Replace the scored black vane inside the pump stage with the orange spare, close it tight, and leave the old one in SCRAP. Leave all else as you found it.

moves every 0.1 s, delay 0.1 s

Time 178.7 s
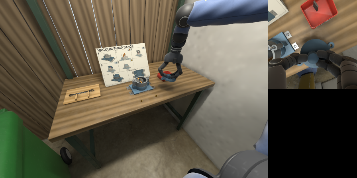C539 R559585397499600500599501484021t500477658i515521660m485520660e644484328 E487539

R455484501500499498500e465481519
R450493501500499498500e462486523
R449497501501500498500e461489524
R450496500e461490522
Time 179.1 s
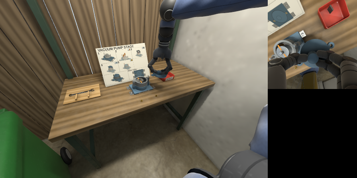C539 R539582398503600501599497484021t500477658i515521660m485520660e627476337 E487539

R450496499501500499500e461491520
R450497499e459492520
R453497500e462495518
R460498500501500500500e467497515
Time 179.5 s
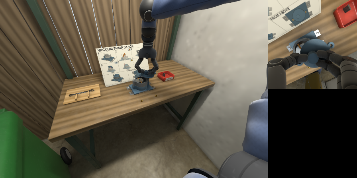C539 R517582398504600501599496484021t500477658i515521660m485520660e608471346 E487539

R476505500e480502511
R491509499
R499507499500500500500
R500500499
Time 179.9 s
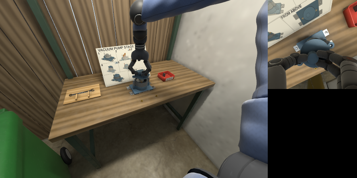C539 R511586399505600502599495484021t500477658i515521660m485520660e603472349 E487539

hold
hold
R499497498501500500500
R500499499503500497500
